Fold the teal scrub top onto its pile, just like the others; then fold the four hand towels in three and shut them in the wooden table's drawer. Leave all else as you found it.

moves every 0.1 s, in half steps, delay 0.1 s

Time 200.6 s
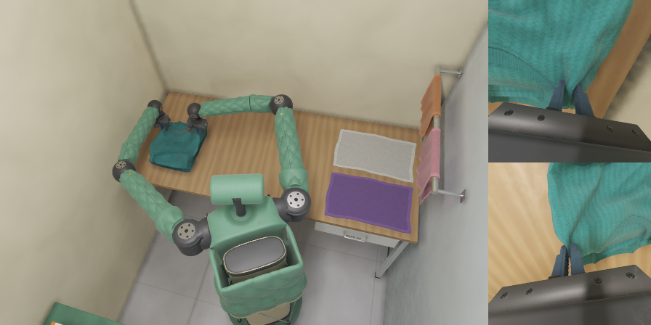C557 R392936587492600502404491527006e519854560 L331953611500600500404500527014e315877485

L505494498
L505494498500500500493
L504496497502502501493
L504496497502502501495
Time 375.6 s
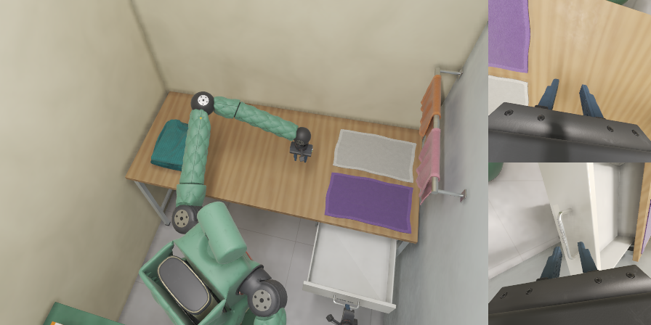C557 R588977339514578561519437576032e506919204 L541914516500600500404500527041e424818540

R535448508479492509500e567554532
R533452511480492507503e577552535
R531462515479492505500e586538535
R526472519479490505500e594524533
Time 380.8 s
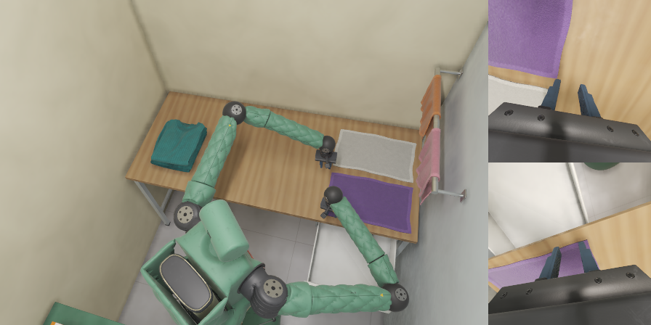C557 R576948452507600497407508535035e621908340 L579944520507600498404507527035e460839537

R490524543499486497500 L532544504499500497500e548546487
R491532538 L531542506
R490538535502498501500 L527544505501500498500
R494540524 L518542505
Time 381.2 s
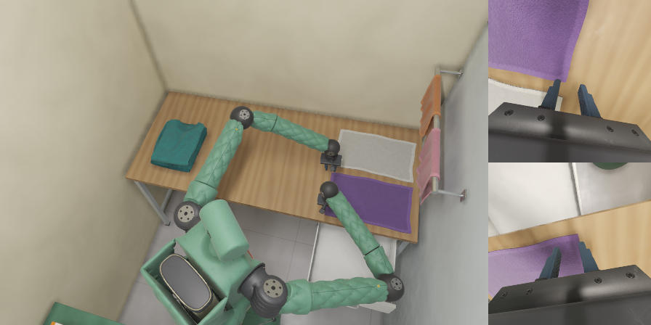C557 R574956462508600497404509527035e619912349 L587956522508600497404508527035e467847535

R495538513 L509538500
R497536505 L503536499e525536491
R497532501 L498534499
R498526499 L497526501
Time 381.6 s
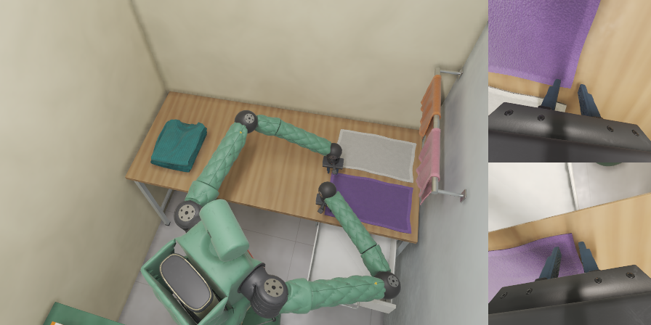C557 R574964464508600498404508527035e618915349 L589965522508600498404509527035e471852535

R498520499 L497518501
R498512499 L497512501
R498506499 L498506499
hold
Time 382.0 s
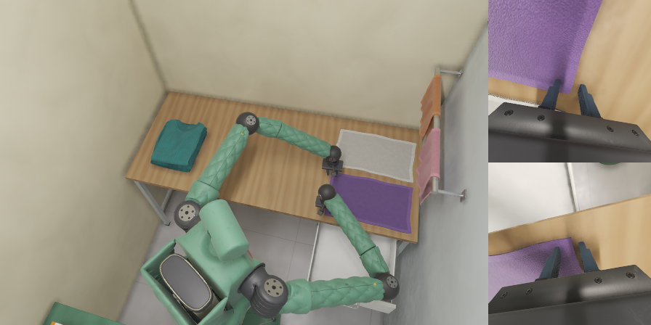C557 R574968464508600498404508527035e618917349 L589968523508600498404509527035e471854535

hold
hold
R500500500498500499495 L498498499500500500495
R503500499498500499490 L501498498500500500490
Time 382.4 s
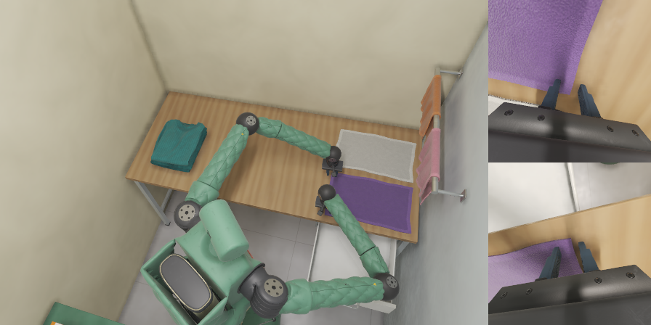C557 R574968464508600497404509527035e618917349 L589968522508600498404509527026e471854534

R504500497500500500500 L504498497
R504500497500500500489 L504500497500500500494
R504500497
R504500497500500500493 L501500498500500500495
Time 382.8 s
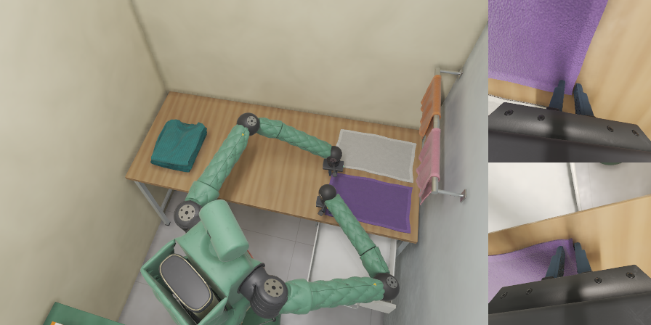C557 R575968464508600497404509527020e618916349 L590968522508600498404509527019e472855534

R504500497 L504500497
R501502498500500500496 L504500497500500500495
R503500499 L502500496
R503500499500500500497 L501500498500500500497
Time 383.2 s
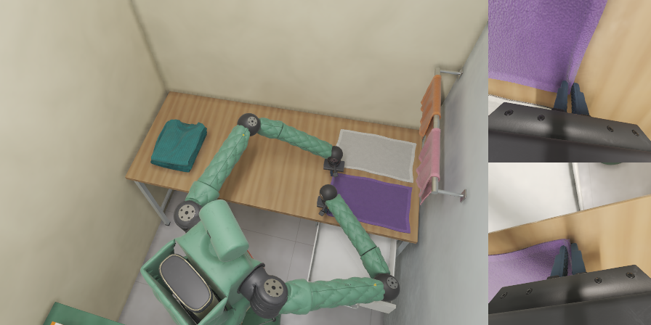C557 R576968464508600497404509527005e618916348 L591968522508600497404509527004e473855534

R504502497 L503502499
R502502496 L503502499
R504502497 L504502497
R504502497
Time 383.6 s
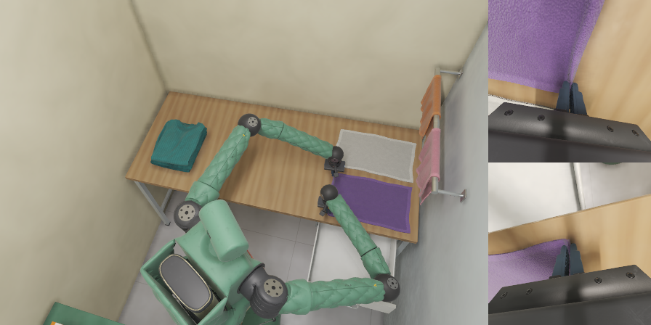C557 R577968463508600497404509527005e618916348 L592968521508600497404509527004e474855533

hold
L498502499
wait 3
L497500501
R496500500501500498500 L496498500
R493496501499500497500 L493496501499500497500
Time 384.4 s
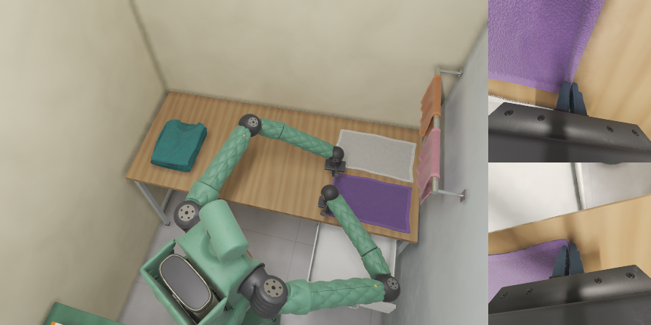C557 R577968463509600498404509527005e618916347 L592968521508600497404509527004e474855533

R491492500499500497490 L492492502500500496500
R487486502498500495500 L486486504498500495500
R484482505498500495500 L485482503498500495500
R478482506498500492500 L481480506498500492500e484502509
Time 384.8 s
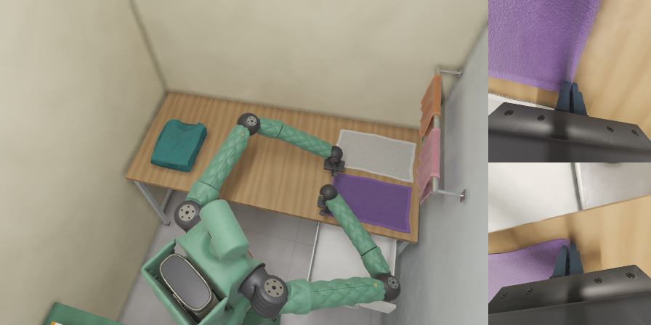C557 R575966464512599497404512527004e618915350 L590966522512599497404512527004e470854535

R477484505498500492500 L477482508498500492500
R470486509498500492500 L470488509498500495500
R464490512497500494500 L462492511498500495500
R452494517498500495500e496482553 L452494517498500495500
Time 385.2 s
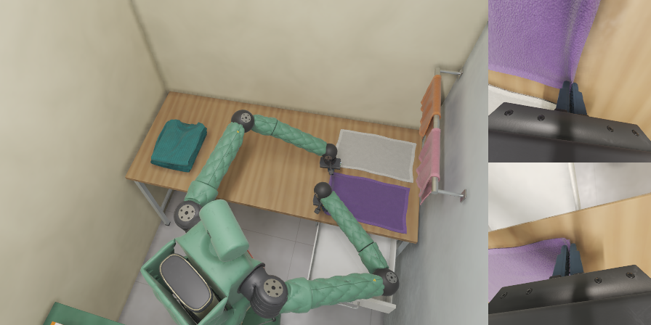C557 R569964466517598495405518527004e617914357 L584964524517598495405517527004e461852539

R441496520e496476557 L443494521
R436494522497500496500e490480563 L435494524499500497500e450504521
R427496524497500496500e487472573 L427496524497500496500e441504520
R427496526e482480575 L427498526497500496500
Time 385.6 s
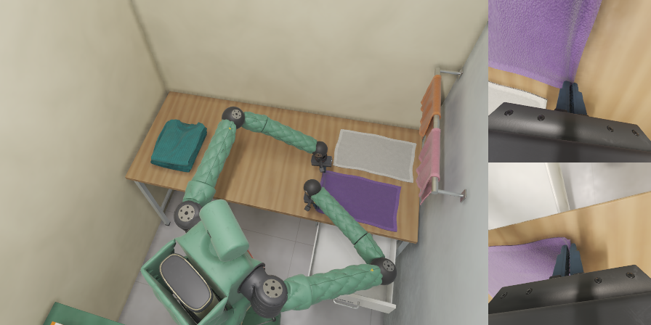C557 R556963471520598494406521527004e616908370 L571963529520598494406521526004e447849544

R424496527499500497500e480476578 L424498527499500497500
R424496527499500497500e479468580 L424496527499500497500
R422496526499500497500 L422496526499500497500
R425498525499500497500e468492576 L425496525499500497500e420538522
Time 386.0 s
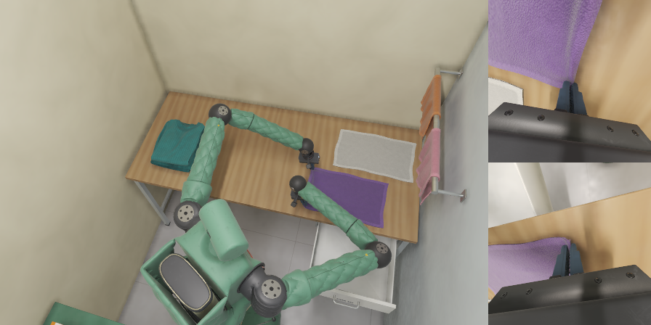C557 R541963476521597494406522527004e611903386 L556963534522597493406523526004e430849548

R428496522500500496500e469470577 L428496522499500497500e419546519
R434494521500500496500e469472570 L434496521499500497500
R440494517499500497500e467490560 L440494517
R445494513498500499500e469484556 L446492516501500498500
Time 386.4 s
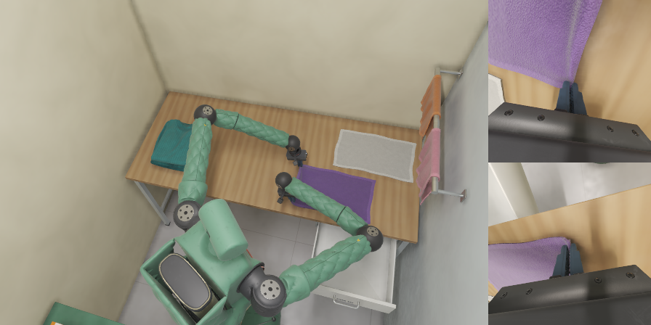C557 R524963482524597493407525527004e604898401 L539963540524597493407525526004e412853550

R450492512e472466555 L449490513
R457486513e475472546 L456486510
R464482508 L464482508
R484470500501500503500 L485470503502500505500
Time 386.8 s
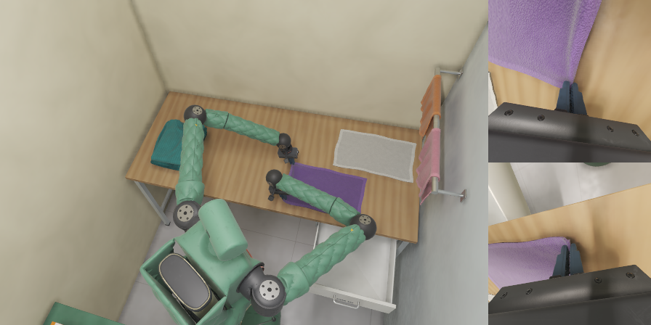C557 R515961484525597493407526526004e599892410 L530961542525597493407526526004e401853550

R503456495502498508500 L503456495502500508500
R521446491503500511500 L520444488503500511500
R529440489505500512500 L529438489504500514500
R535442485504500514500 L539440487506500515500e570464493
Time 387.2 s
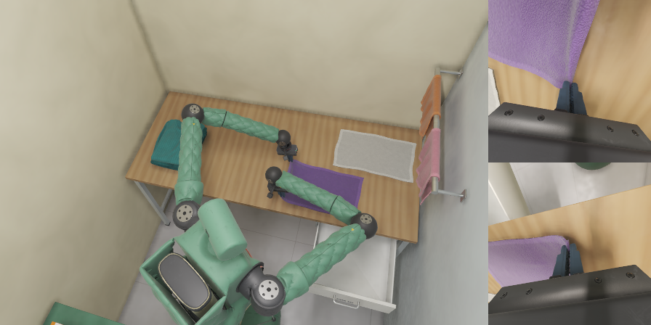C557 R518950483517598495405518527004e604888404 L532950542518598495405518526004e406847550

R544448486505500516500 L544448486505500516500
R553462483505500516500 L551462482505500516500
R559474480505500516500 L559472480507500517500
R565484476506500519500 L565482476506500519500e616488479
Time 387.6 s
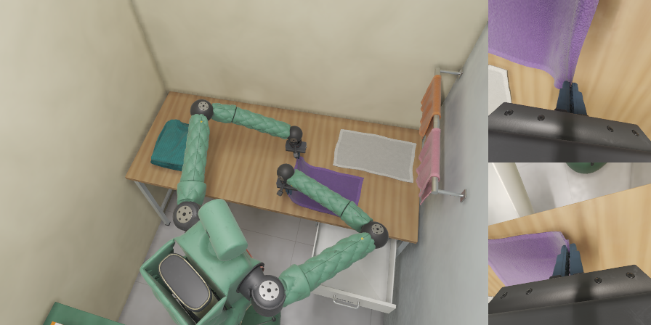C557 R527942481507600498404507527004e612886390 L542942539507600498404507527003e423840547

R570490477506500519500 L570490477506500519500e624492474
R571494475506500519500 L570494477507500517500e621502470
R570498477506500519500e524532415 L568498476507500517500e621510466
R568512476506500519500e516552417 L568512476507500517500e623522463
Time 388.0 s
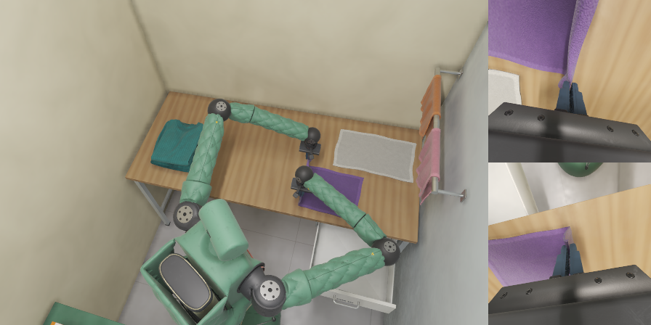C557 R543941477493600502404492527004e620890370 L557941535493600502404493527003e447837541

R564522478507500517500e510552423 L566522479507500517500e620532461
R562534479505500516500 L561532481507500517500e617540457
R553540483505500516500 L551538482505500516500e605546457
R540546485505502516500 L540544485506500515500e593550460
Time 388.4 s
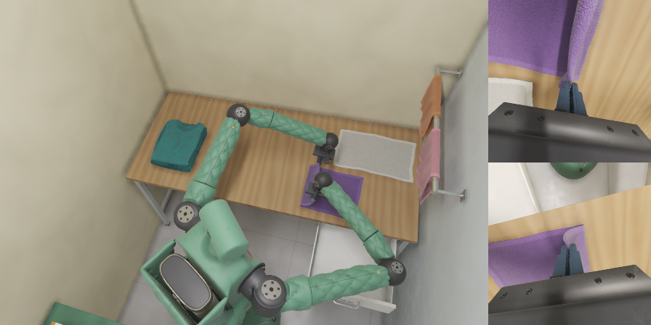C557 R557947473480598505406479526004e622899354 L572947531479598505406479526003e468842534

R531546490506500515500 L532546488507502513500e583550461
R523540492504500509500 L523540492504502509500
R515532494502500508500 L515532494503500506500
R509526496502500505500 L508526498502500505500
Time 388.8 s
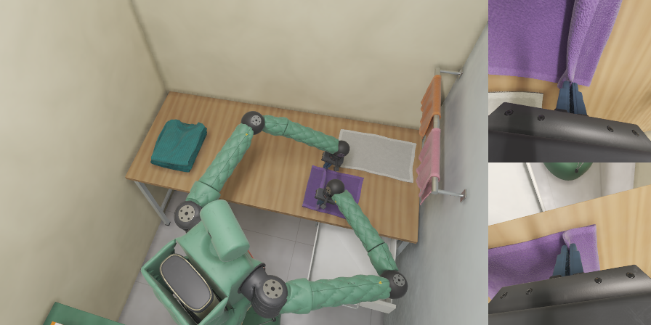C557 R564957470470595508408469526004e622905346 L579957528470595508408469526003e481849528

R504520497 L505520498501500503500
R501516498501500503500 L503516499502500501500
R500510500 L501510498502500501500
R501506498501500503500 L501506498
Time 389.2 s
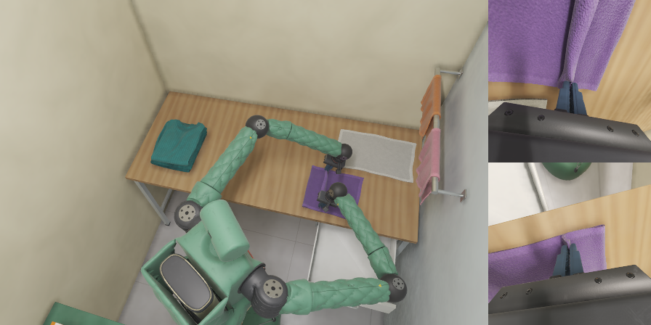C557 R566962470468594509409467525004e621907345 L580962528468594509409467525003e484852527

R498502499 L500502500
L497500501500500500500
hold
hold
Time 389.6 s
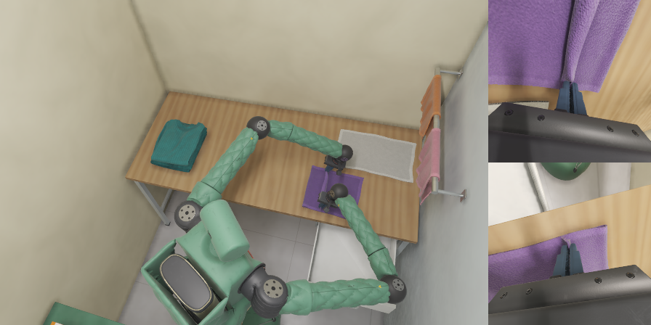C557 R566962470467594509409466525004e621908344 L581963528467594509409466525003e484853526

hold
R498500499
R498500499499500497500 L497500501499500497500
R498502499498500495500 L498502499498500495500
R497504501497500489500 L498504499497500489500
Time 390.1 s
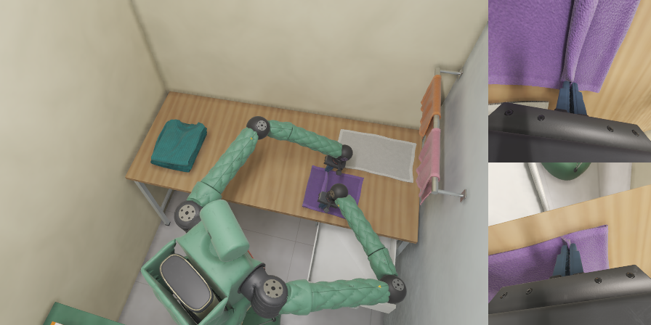C557 R566963470469595509409468525004e621908345 L581963528469595509409468526003e483853527

R498506499496500486500 L498506499496500486500
R498506499495500484510 L500508500495500484506e491518509
R503506499495500484506 L503506499495500484500
R504504497493500483517 L504504497495500484517
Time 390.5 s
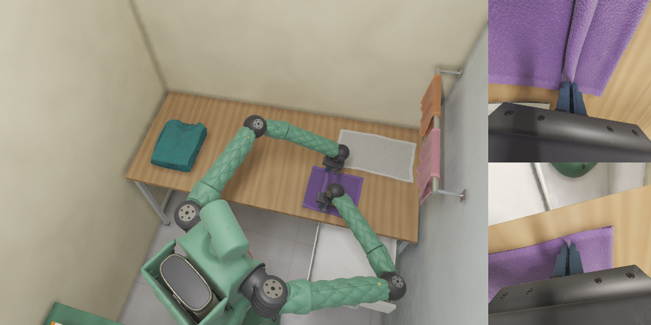C557 R566965470479597506406478526004e621906348 L581965528479598506406478526007e478853530

R505502496495500484500 L504504497495500484500
R506500497496500482510 L505502498493500483500
R511500497496500486500 L510500494496500486500
R515498497496500491500 L515500494499500490500
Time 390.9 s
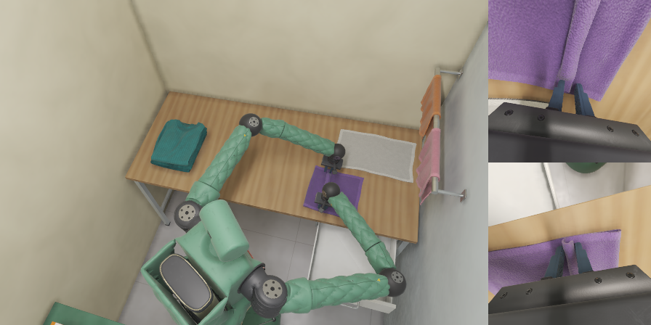C557 R568966469491600503404490527023e622903351 L583966527490599502404490527020e473855533

R525498491498500495500 L525500491499500493500
R534498489498500495500 L534498489498500495500
R539498487498500495500 L539498487498500495500e539526478
R537494486498500495504 L540496485498500495506e540524476
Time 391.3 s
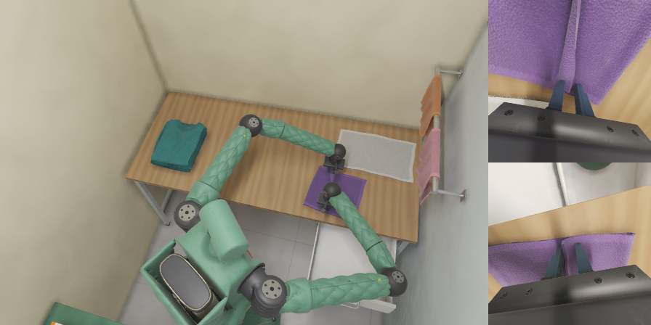C557 R574966468495600501404495527023e623902349 L589966526495600501404495527020e477857532

R533478486498500495500 L536480483498500495500e537518479
R528460486498500495504 L532462483497500496508e531510481
R529448484 L535446482498500495500e532500479
R533444482499500497500 L538442480
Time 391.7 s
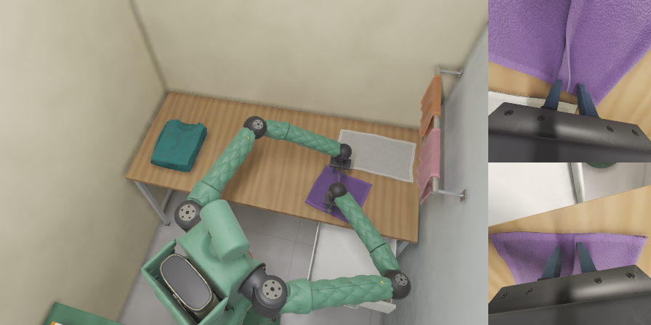C557 R582961465499600500404499527030e624897344 L598961523498600500404498527030e481855528

R543446480 L546446478
R549458477501500503504 L552458476501500503504
R560466474502500505500 L561466472502500505500
R563470473 L564470471502500505500e578522436
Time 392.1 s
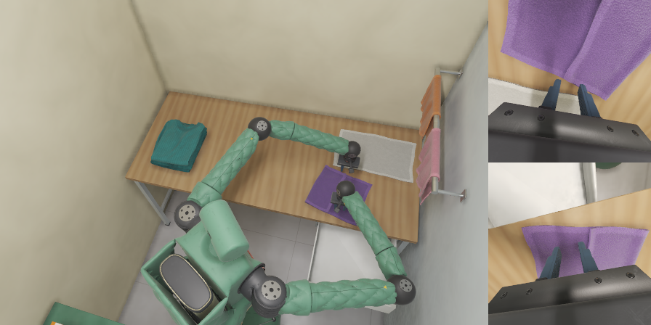C557 R595950459497600501404497527034e626892336 L611950517497600500404497527034e491854521

R555476475501500503500 L555476475e568522442
R546480479501500503500 L543480480502500501500e561526447
R530486487 L527488488502500501500
R517492493 L515490493
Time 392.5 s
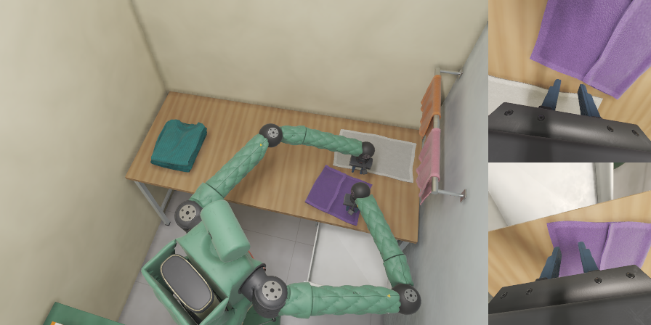C557 R605947455495600501404495527034e626889329 L621947513495600501404495527034e501854513

L506494497
hold
R498496499
hold
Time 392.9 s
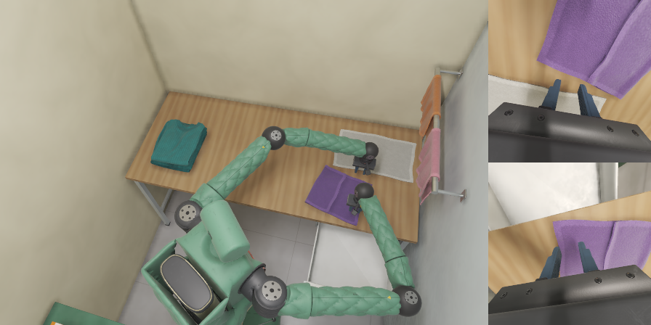C557 R607946455495600501404495527034e626889328 L623946512495600501404495527034e502855512

hold
R496498500 L496496500
hold
R495498502
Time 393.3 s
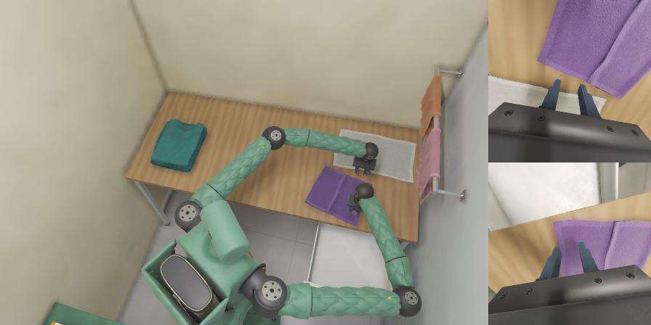C557 R607946454495600501404495527034e626889328 L623946512495600501404495527034e502855512

hold
hold
hold
R500504496500504500500 L508502490500502500500
R505514491502506501500 L520512481502506501500
